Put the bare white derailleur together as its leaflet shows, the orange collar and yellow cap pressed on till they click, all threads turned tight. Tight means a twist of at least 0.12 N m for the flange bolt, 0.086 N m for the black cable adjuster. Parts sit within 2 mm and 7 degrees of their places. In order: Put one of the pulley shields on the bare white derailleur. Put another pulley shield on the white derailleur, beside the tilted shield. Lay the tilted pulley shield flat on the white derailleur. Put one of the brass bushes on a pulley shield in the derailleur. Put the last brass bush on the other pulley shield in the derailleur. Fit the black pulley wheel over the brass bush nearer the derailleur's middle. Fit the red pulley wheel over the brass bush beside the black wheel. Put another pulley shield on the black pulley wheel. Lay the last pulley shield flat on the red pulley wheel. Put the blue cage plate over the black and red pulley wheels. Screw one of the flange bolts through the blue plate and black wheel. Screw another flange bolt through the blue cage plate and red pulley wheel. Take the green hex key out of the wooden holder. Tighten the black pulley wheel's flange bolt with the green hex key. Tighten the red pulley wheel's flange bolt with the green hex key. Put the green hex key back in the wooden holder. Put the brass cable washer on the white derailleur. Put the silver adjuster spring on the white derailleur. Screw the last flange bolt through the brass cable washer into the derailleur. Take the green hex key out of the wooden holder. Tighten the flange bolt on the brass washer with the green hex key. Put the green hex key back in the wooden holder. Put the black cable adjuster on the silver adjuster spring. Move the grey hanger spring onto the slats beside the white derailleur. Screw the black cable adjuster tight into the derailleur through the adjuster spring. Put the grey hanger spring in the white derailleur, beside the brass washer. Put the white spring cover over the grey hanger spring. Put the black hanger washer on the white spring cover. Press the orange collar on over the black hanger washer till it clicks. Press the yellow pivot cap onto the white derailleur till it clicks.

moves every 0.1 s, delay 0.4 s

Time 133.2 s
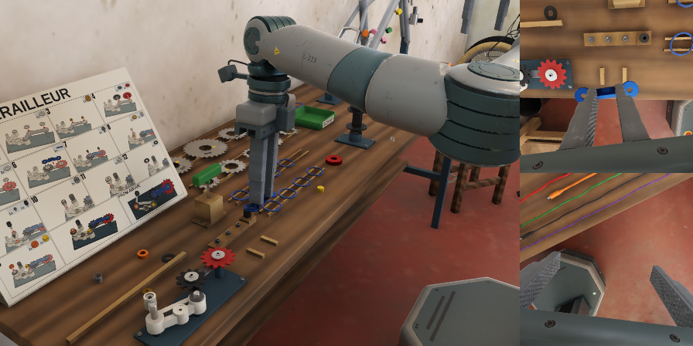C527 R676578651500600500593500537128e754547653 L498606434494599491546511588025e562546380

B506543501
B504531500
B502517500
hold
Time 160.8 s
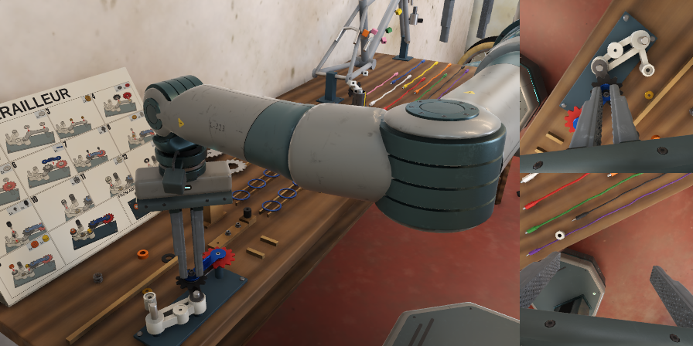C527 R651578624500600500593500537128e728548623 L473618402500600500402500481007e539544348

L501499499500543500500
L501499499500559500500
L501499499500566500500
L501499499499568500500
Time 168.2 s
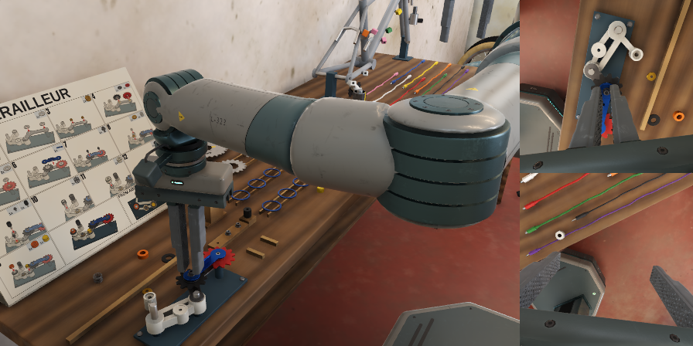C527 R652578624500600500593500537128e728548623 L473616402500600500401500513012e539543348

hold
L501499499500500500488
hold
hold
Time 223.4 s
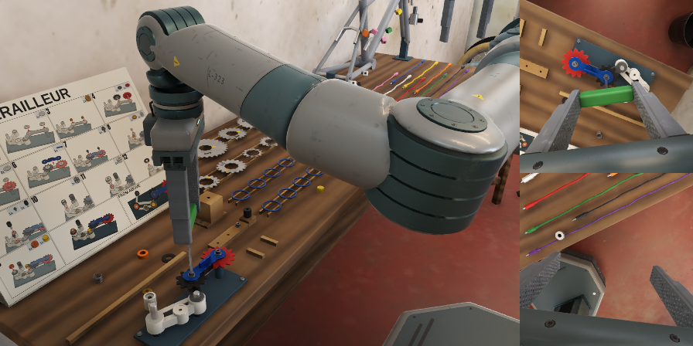C527 R652578624500600500593500537128e728547623 L473596402500600500495500400071e538545348

L501496499500478500500
L500492500499482500500
L501488501499472500500
L503486503499455500500
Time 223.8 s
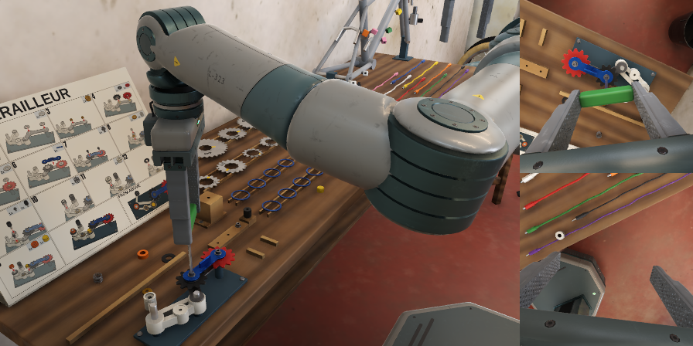C527 R652578624500600500593500537128e728547623 L473596402499600500504500400071e538545348

L505486505500440500500
L507487508500434500500
L508490509500432500500
L509491511500432500500
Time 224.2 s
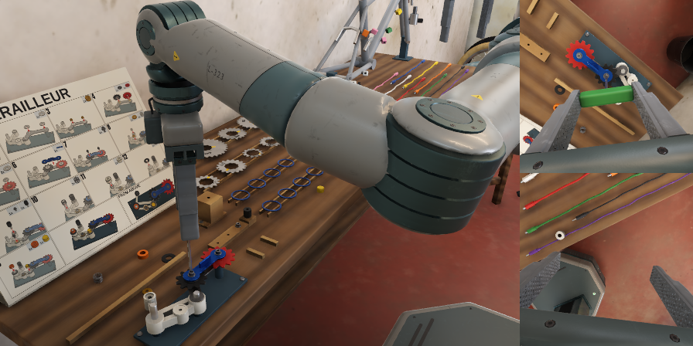C527 R651578624500600500593500537128e728547623 L473594402500600499528500404071e537545348

L509493511500431500500
L509493512501431500500
L509494512500431500500
L509495512500431500500
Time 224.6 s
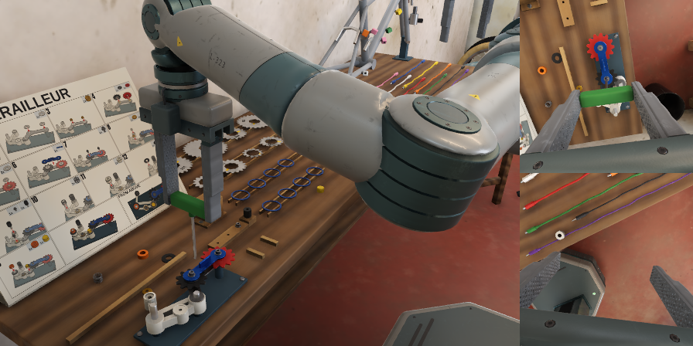C527 R651578624500600500593500537128e728547623 L476590405500600499590500457071e536545350

L510496512500430500500
L510496512500430501500
L510497512501430501500
L509498512501431500500
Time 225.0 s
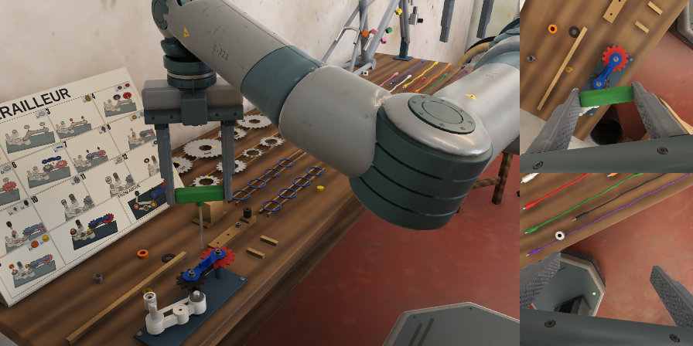C527 R652578624500600500593500537128e728547623 L478589408500600499597500524071e535545350

L508502511501434500500
L507504509501440500500
L505505505500458500500
L503502502500477500500
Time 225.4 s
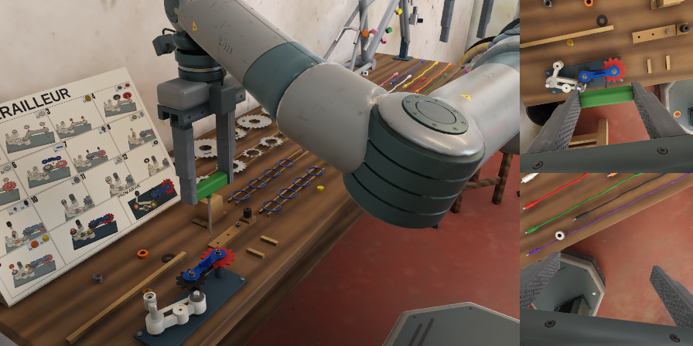C527 R652578624500600500593500537128e728547623 L481588413499600499551501586071e534545351

hold
hold
hold
hold
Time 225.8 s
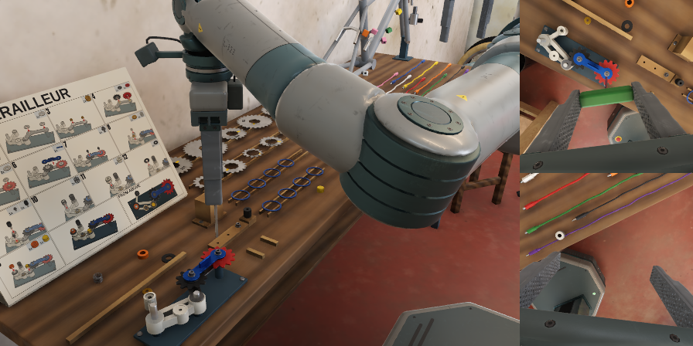C527 R652578624500600500593500537128e728547623 L482589415500600499489501599071e533545352

L500506500501512500500
L500513500501523500500
L501517499500528500500
L501515499500524500500
L501509499500516501500
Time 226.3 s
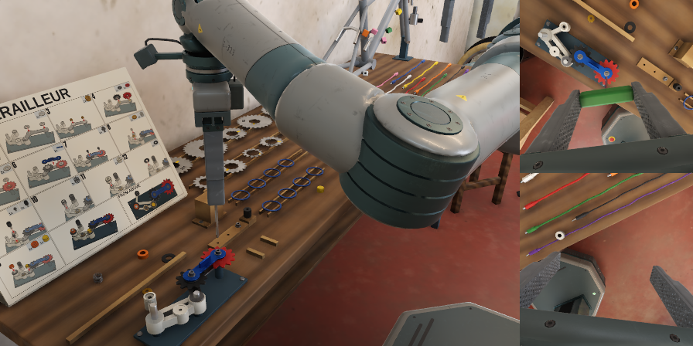C527 R652578624500600500593500537128e728547623 L482589415500600499487501599071e533545352

hold
hold
hold
hold
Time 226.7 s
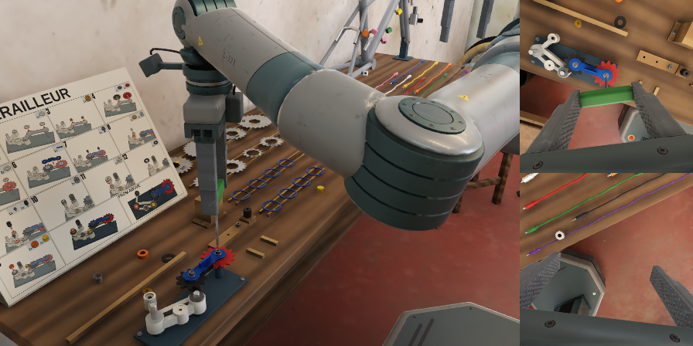C527 R652578624500600500593500537128e728547623 L482594415500600500513500599071e534545351

hold
L501500499
L501501499
L501502500
L501503500
L501503500
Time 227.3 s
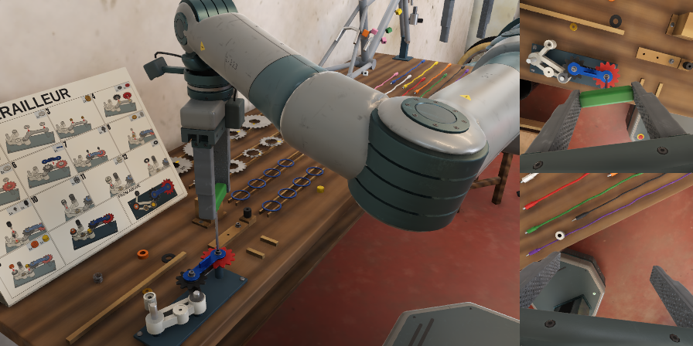C527 R652578624500600500593500537128e728547623 L482595415499600500520500598071e535545350

hold
hold
hold
hold
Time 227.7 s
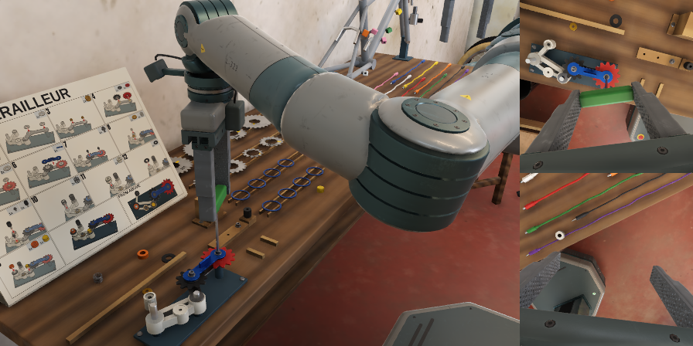C527 R652578624500600500593500537128e728547623 L482596415500600500520500598071e535545350

L501500500500521500500
L501500500500542500500
L501500500500559500500
L501500499500564500500
L501500499500566500500
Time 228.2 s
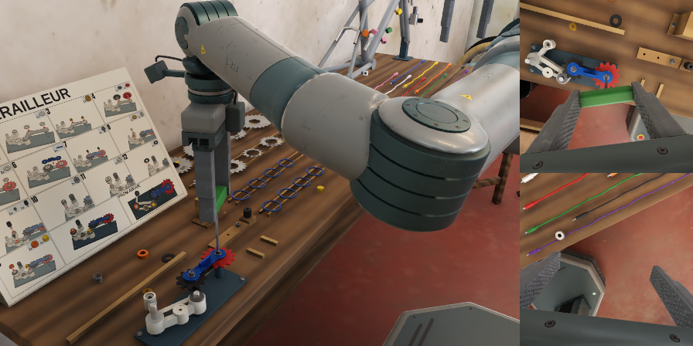C527 R652578624500600500593500537128e728547623 L482596415499600500524500597071e535545350

L501500499500566500500
L501500500500566500500
L501500500499566500500
L501500500499567500500
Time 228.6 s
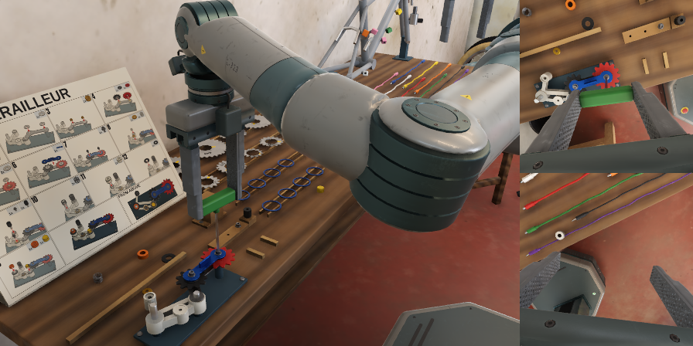C527 R652578624500600500593500537128e728547623 L483596415500600500581500559071e535545350

L501500499500567500500
L501500499500567500500
L501500499500566500500
L501500499500566500500
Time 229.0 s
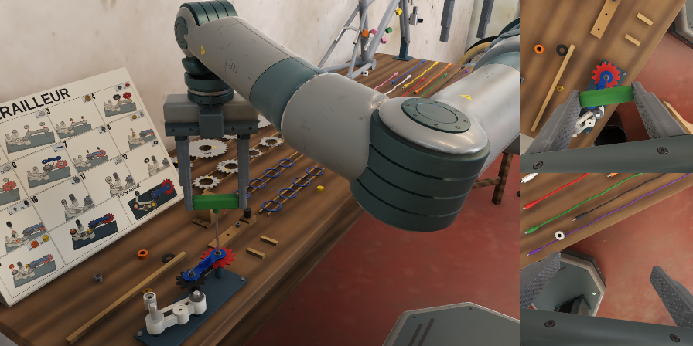C527 R652578624500600500593500537128e728547623 L483596415500600500600500497071e535545350

L501500499500566500500
L501500499500567500500
L501500499500567500500
L501500499500568500500
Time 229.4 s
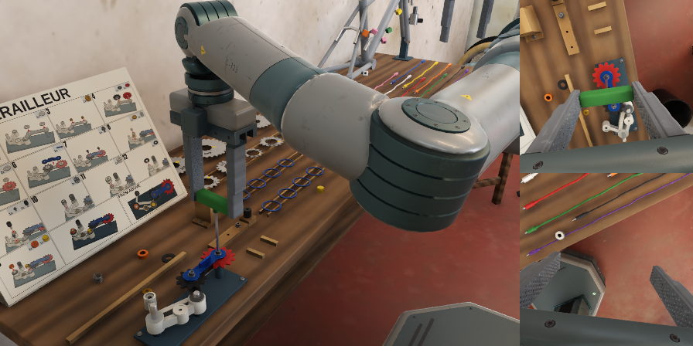C527 R652578624500600500593500537128e728547623 L483596415500600500571500429071e535545350

L501500500500564500500
L501500500500547500500
L501500500500527500500
hold
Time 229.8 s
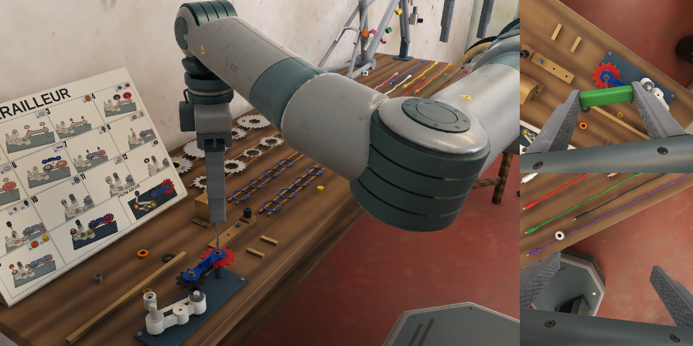C527 R652578624500600500593500537128e728547623 L483597415500600500494500400071e535545350

hold
hold
hold
L501500499500490500500
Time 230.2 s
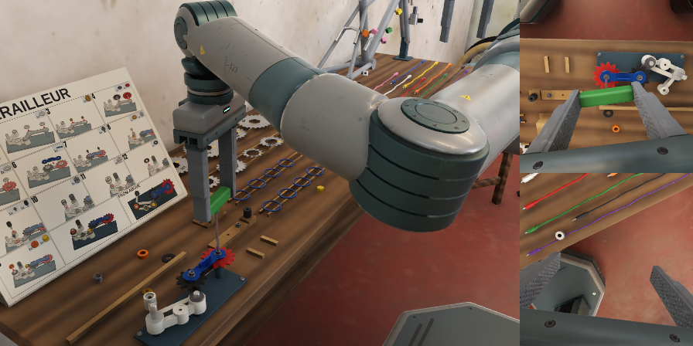C527 R652578624500600500593500537128e728547623 L483596415500600500457500410071e535545350

L501499500500480500500
L501496500500479500500
L500492501500484500500
L500485506500482500500
L499480513500472500500
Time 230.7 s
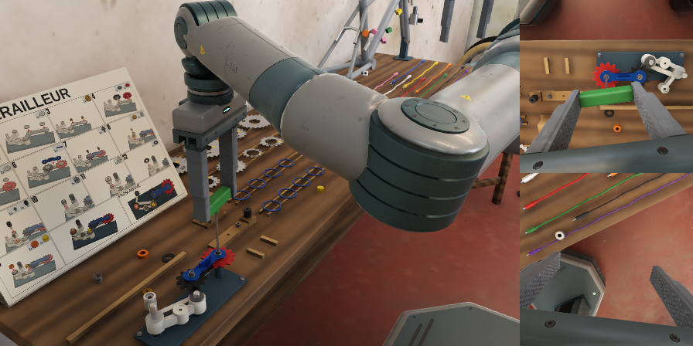C527 R652578624500600500593500537128e728547623 L483596415500600500460500408071e535545350

L497478524500458500500
L495479534500447500500
L494481541500441500500
L493483545500438500500
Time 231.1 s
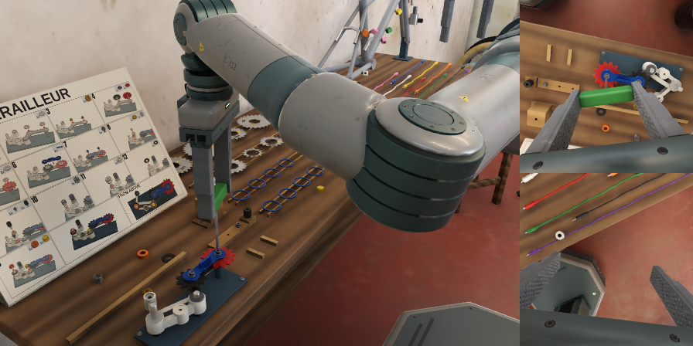C527 R652578624500600500593500537128e728547623 L482594416500600500482500402071e533546352

L494484546500437500500e465509543
L494484546500437500500e468502542
L494485547500436500500e470494542
L494485547500436500500e473489541
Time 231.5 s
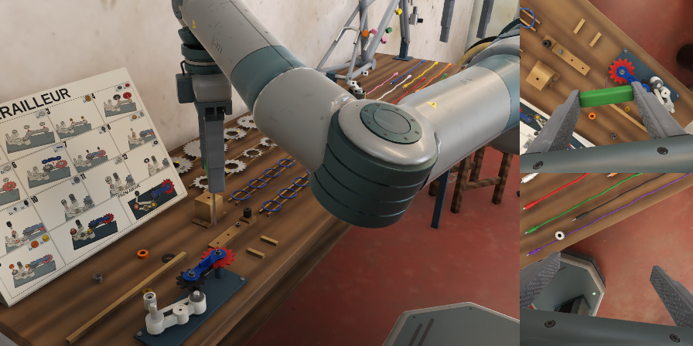C527 R651578624500600500593500537128e728547623 L480587427500600500539500408071e522551362

Re499500500 L493486549500435500500e477479538
Re499499500 L493488549500435500500e481467535
L494502542500434501500e487469526
L495519532500434501500e492483517
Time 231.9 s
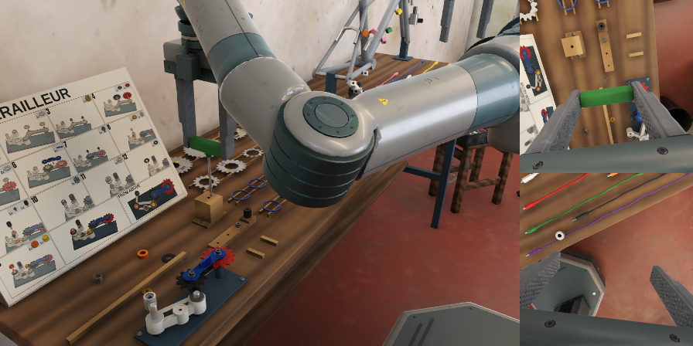C527 R651578624500600500593500537128e728547623 L478583441500600500586500449071e514551373

L498534519501437501500e497500506
L499540509501442501500e499510501
L500535503501456500500e501512497
L500526500501473500500e501508498
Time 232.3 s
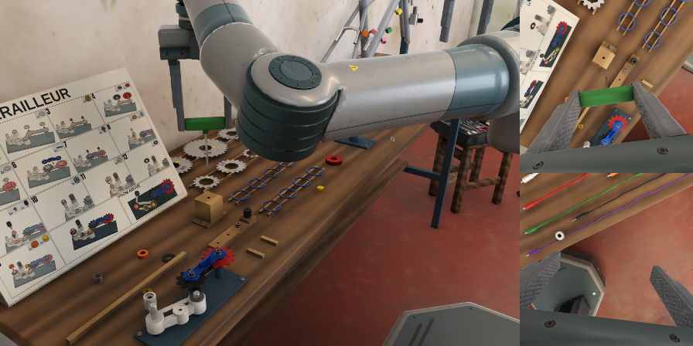C527 R652578624500600500593500537128e728547623 L475580457501600499598500520071e507543384

L501515500
hold
hold
hold
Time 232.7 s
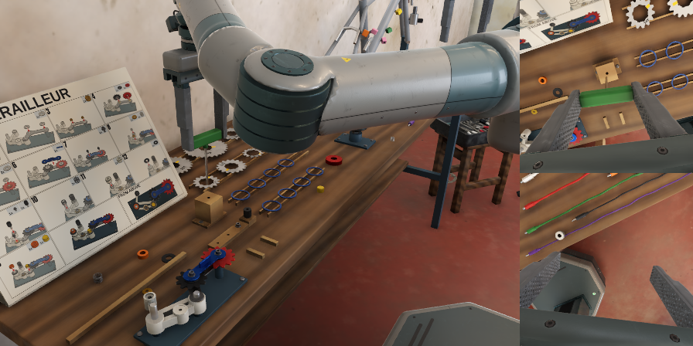C527 R652578624500600500593500537128e728547623 L474591462500600499564501577071e506544386

L501502498
L501505498
L501509498
L501510499
L500508499
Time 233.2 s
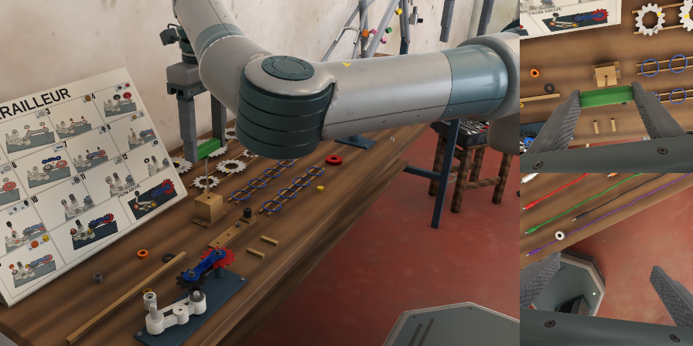C527 R652578624500600500593500537128e728548623 L474595462500600500556500583071e506545385

hold
hold
hold
hold
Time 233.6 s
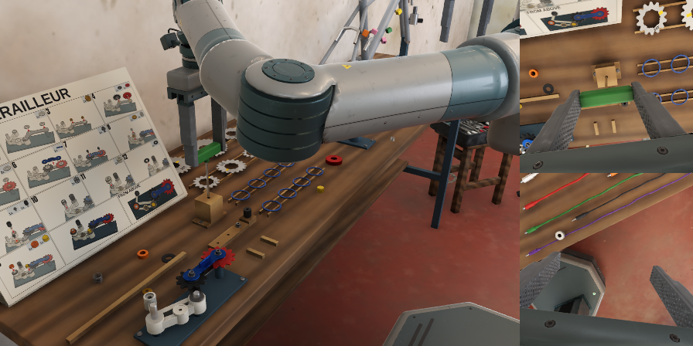C527 R652578624500600500593500537128e728548623 L474598462500600500556500583071e507546384

L501506500
L501513500
L501520499
L501522499
L501520499
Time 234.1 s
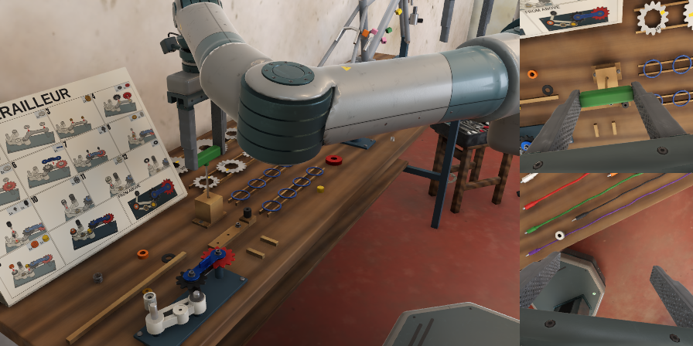C527 R652578624500600500593500537128e728548623 L474599462500600500556500583071e507546384

L501515499
L501509499
hold
hold
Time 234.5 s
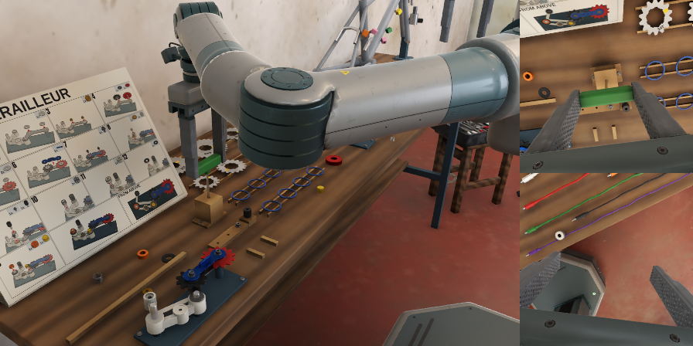C527 R652578624500600500593500537128e728548623 L474606462500600500556500583071e507549384

L500499500
hold
hold
hold
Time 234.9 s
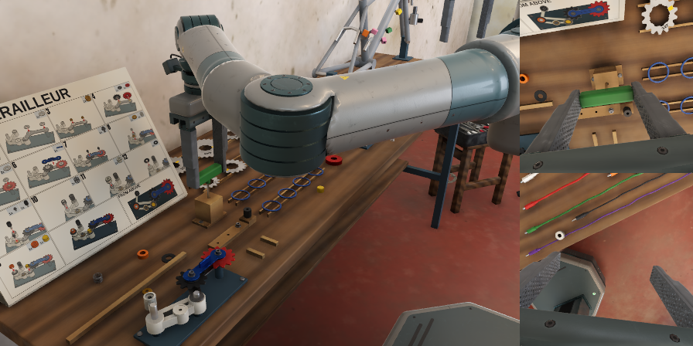C527 R652578624500600500593500537128e728548623 L474609462500600500556500583071e507550383

L501499499500500500513
hold
hold
hold
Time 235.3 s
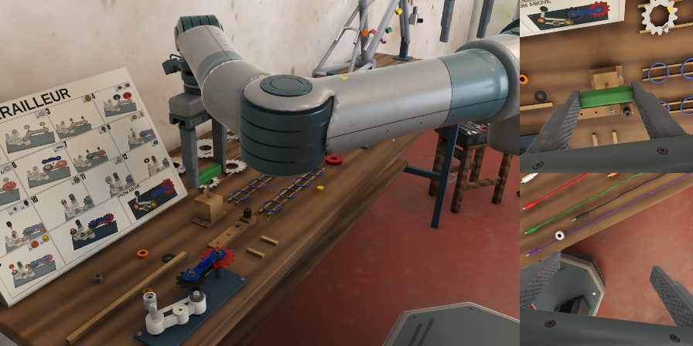C527 R652578624500600500593500537128e728548623 L474609462500600500556500583071e507550384

hold
hold
L500498500
L500489500
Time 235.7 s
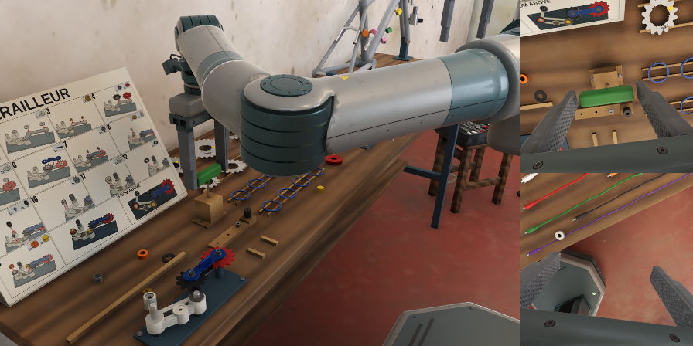C527 R652578624500600500593500537128e728548623 L474609462500600500556500583084e507550384

L500480498
L497475489
L493477478
L487485463
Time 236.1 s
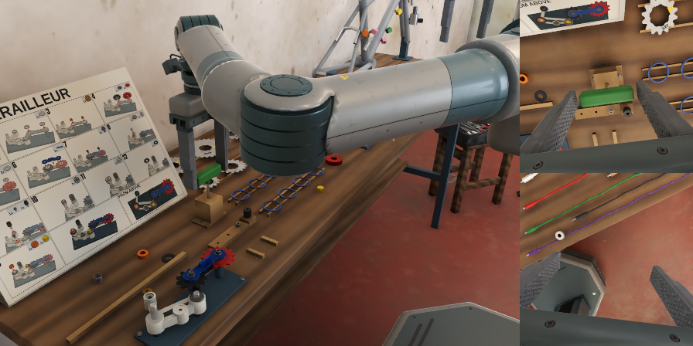C527 R652578624500600500593500537128e728548623 L474609462500600500556500583084e507550384

L483492451500500500460
L480501443500500500460
L479507439500500500460e521499467
L479515440500500500478e521500469
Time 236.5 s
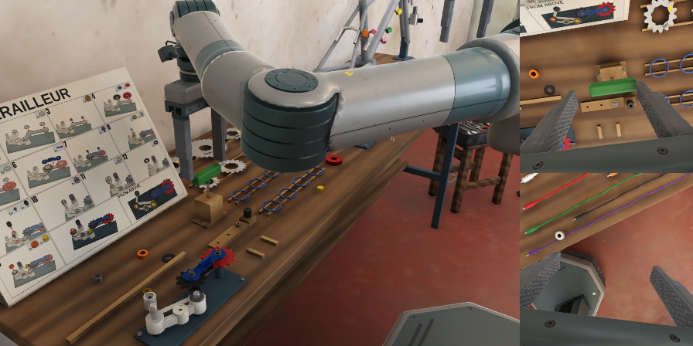C527 R652578624500600500593500537128e728548623 L472601456500600500556500583084e509547381

L479522441
L480528443
L480532445
L481534448
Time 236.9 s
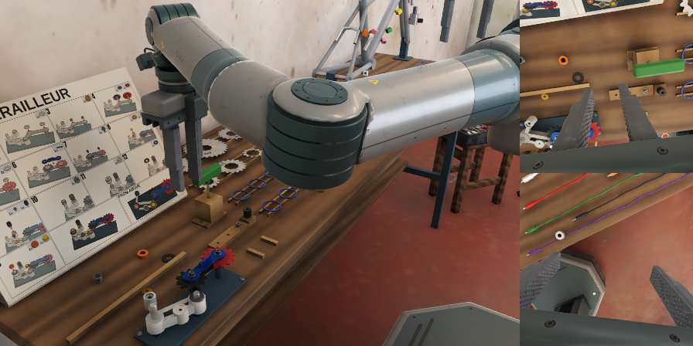C527 R652578624500600500593500537128e728547623 L466603437501600501556499583023e516547370

L482534451499500501500
L485533458
L488530466
L493525479
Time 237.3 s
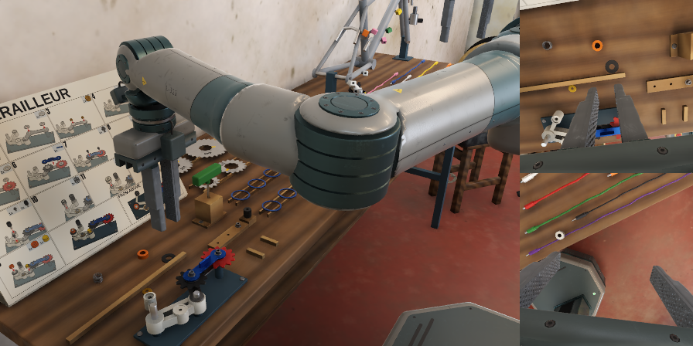C527 R652578624500600500593500537128e728548623 L460611421501600501556499583023e521548364

L497520488
hold
L501505498
hold
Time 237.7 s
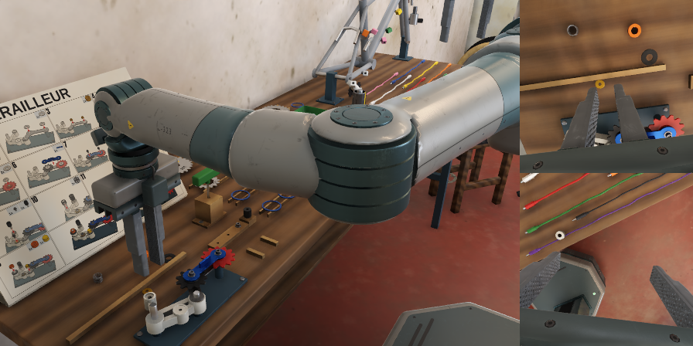C527 R652578624500600500593500537128e728548623 L455622408501600500556500583023e524550360

hold
hold
L500505501
L501510501
